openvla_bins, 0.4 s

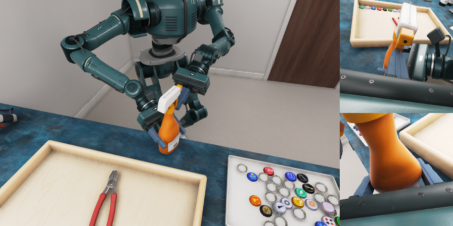R 9 79 625, 62 76 -20, -71 44 -55, 80. L 22 -24 599, -49 83 -27, -83 -36 42, 0. Camera 643, 0 -76 -64

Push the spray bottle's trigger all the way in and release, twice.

127 128 128 130 131 127 161 136 122 135 128 128 128 0
